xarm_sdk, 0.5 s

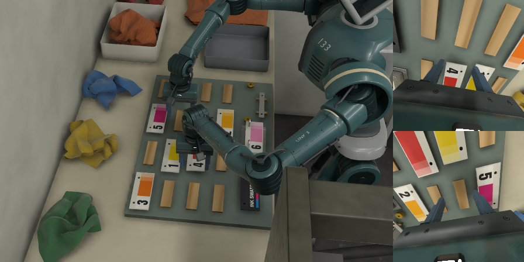R 520 -33 81, -1 -1 -100, 100 -6 -1, 66. L 464 177 66, 0 1 -100, 100 -3 0, 66. Base. Camera 439 1240 1334, 1 -69 -72, -100 -4 2
right.set_servo_cartesian([519.9, -33.1, 81.2, -179.7, 0.4, 86.6])
right.set_gripper_position(510)
left.set_servo_cartesian([464.5, 176.5, 66.3, 179.9, -0.4, 88.3])
left.set_gripper_position(510)
base.move(0.0, 0.0, 0.0)

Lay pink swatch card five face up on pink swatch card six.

right.set_servo_cartesian([603.8, -56.6, 68.9, -180.7, 0.3, 87.1])
left.set_servo_cartesian([464.5, 176.5, 66.2, 180.0, -0.3, 88.2])
base.move(-0.2, 0.0, 0.0)
